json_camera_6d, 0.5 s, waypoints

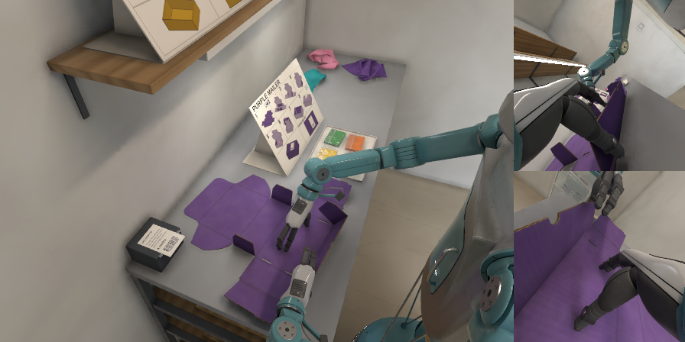R 122 203 1056, -1 74 67, -65 51 -57, 96, tips 15 -14 122, 21 104 125, 2 113 124. L 133 277 903, 21 12 97, -21 97 -7, 96, tips 16 13 123, 21 -105 124, 4 -106 126. Base. Camera 1667, -2 -73 -68
{"right": {"position": [0.122, 0.203, 1.056], "rotation": [0.761, 0.440, -0.476, -0.648, 0.510, -0.566], "gripper": 0.096, "thumb": [0.015, -0.014, 0.122], "index": [0.021, 0.104, 0.125], "middle": [0.002, 0.113, 0.124]}, "left": {"position": [0.133, 0.277, 0.903], "rotation": [0.955, 0.189, -0.228, -0.211, 0.975, -0.073], "gripper": 0.096, "thumb": [0.016, 0.013, 0.123], "index": [0.021, -0.105, 0.124], "middle": [0.004, -0.106, 0.126]}, "base": [0.000, 0.000, 0.000]}

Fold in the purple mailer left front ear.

{"right": {"position": [0.125, 0.215, 1.069], "rotation": [0.759, 0.432, -0.488, -0.651, 0.529, -0.545], "gripper": 0.094, "thumb": [0.013, -0.005, 0.125], "index": [0.022, 0.107, 0.124], "middle": [0.003, 0.108, 0.126]}, "left": {"position": [0.096, 0.235, 0.925], "rotation": [0.958, 0.182, -0.221, -0.201, 0.978, -0.064], "gripper": 0.096, "thumb": [0.015, 0.012, 0.123], "index": [0.021, -0.105, 0.124], "middle": [0.004, -0.106, 0.126]}, "base": [0.000, 0.001, 0.000]}
